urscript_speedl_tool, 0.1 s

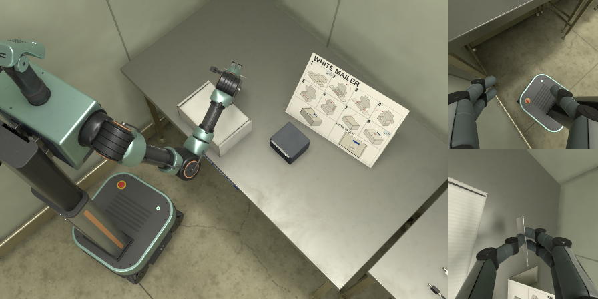R -27 1654 1041, 6 75 66, 43 -62 66, 0, tips 0 -4 145, 12 8 146, -12 9 146. L -591 1812 922, 58 82 2, 4 -1 -100, 89, tips 0 54 145, 12 -52 147, -12 -53 147. Base. Camera 2672, -3 92 40, 100 4 0

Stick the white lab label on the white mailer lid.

speedl(in_tool([0.000, 0.000, 0.000, 0.00, 0.00, 0.00]), a=5) # right
rq_move(255) # right
set_thumb([0.000, 0.000, 0.000]) # right
set_index([0.000, 0.000, 0.000]) # right
set_middle([0.000, 0.000, 0.000]) # right
speedl(in_tool([0.005, 0.005, 0.000, 0.00, 0.00, 0.00]), a=5) # left
rq_move(74) # left
set_thumb([0.000, 0.000, 0.000]) # left
set_index([0.000, 0.000, 0.000]) # left
set_middle([0.000, 0.000, 0.000]) # left
set_base([0.000, -0.009, -0.01])
